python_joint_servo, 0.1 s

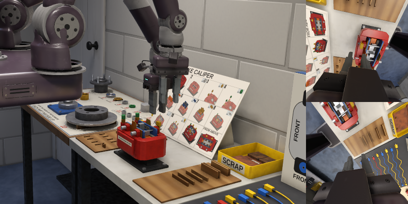R joints 1 13 35 105 0 26 -70, 393 -193 256, 1 0 -100, 94 -34 1, 28. L joints -27 51 16 80 -1 33 -63, 472 -18 169, 0 1 -100, -100 0 0, 28. Torso joints 853. Base. Camera -314 -1185 557, 53 81 -25, 84 -54 4
right.servo_j([0.009, 0.223, 0.610, 1.839, -0.004, 0.459, -1.226])
right.gripper.move(0.028)
left.servo_j([-0.467, 0.890, 0.277, 1.397, -0.009, 0.578, -1.099])
left.gripper.move(0.028)
torso.move(0.853)
base.move(0.000, 0.000, 0.000)

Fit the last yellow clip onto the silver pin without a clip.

right.servo_j([0.008, 0.224, 0.610, 1.838, -0.005, 0.460, -1.225])
left.servo_j([-0.357, 0.908, 0.286, 1.387, -0.013, 0.562, -1.206])
